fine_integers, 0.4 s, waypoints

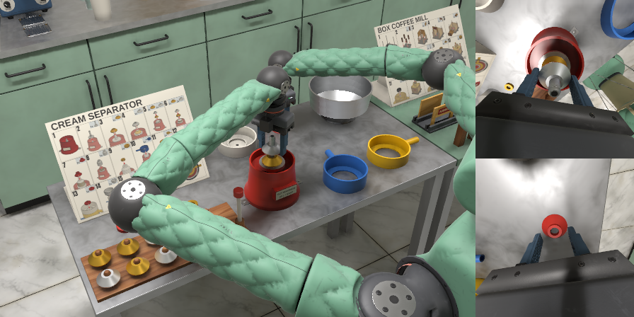R 992 -108 51, 0 0 -100, 100 5 0, 50. L 713 96 170, 0 0 -100, -89 -46 0, 59. Base. Camera -319 736 1046, 71 -36 -60, -48 -88 -3
99165,-10801,5081,21665,22728,24,5043,71272,9629,17030,26846,-16299,19,5881,0,0,0

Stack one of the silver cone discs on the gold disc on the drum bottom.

99200,-10792,5048,21665,22724,17,5043,71275,9610,13659,26838,-16285,15,4914,-3,5,2
